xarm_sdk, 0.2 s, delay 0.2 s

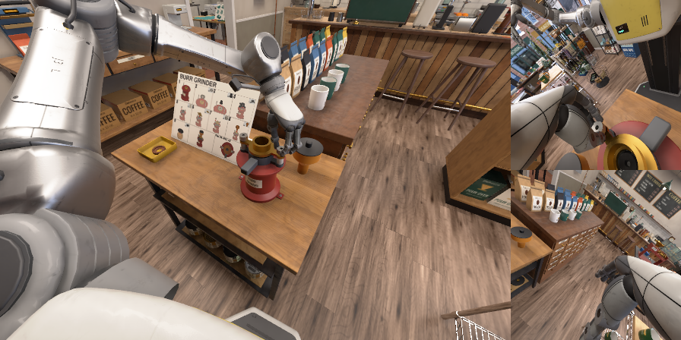R 406 -388 444, 0 0 -100, 100 0 0, 104, tips 9 -10 133, 25 112 135, 7 113 135, -11 113 131. L 533 141 216, 0 0 -100, 42 91 0, 16, tips 16 -35 134, 26 -67 135, 6 -67 135, -11 -45 63. Base. Head 25 45. Camera 128 33 546, 64 30 -71, 42 -91 0
right.set_servo_cartesian([406.2, -388.4, 444.0, -179.9, -0.1, 90.0])
right.set_gripper_position(850)
right.move_thumb(8.8, -10.0, 133.1)
right.move_index(24.9, 112.2, 134.9)
right.move_middle(6.5, 112.7, 135.3)
right.move_ring(-11.4, 113.1, 131.4)
left.set_servo_cartesian([532.7, 141.3, 216.0, 179.9, 0.2, 155.1])
left.set_gripper_position(133)
left.move_thumb(15.9, -34.7, 134.1)
left.move_index(25.9, -66.9, 135.3)
left.move_middle(6.4, -67.5, 135.2)
left.move_ring(-10.8, -44.5, 63.2)
base.move(0.0, 0.0, 0.0)
head.move(24.8, 45.3)

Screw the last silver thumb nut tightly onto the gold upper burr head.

right.set_servo_cartesian([406.4, -389.0, 443.7, -179.9, -0.2, 90.1])
left.set_servo_cartesian([533.6, 140.0, 215.6, 179.7, 0.1, 101.7])
left.set_gripper_position(10)
left.move_thumb(19.9, -68.4, 119.2)
left.move_index(22.5, -49.9, 128.3)
left.move_middle(5.5, -49.5, 126.3)
left.move_ring(-10.8, -46.2, 60.3)
base.move(0.0, 0.1, 0.0)
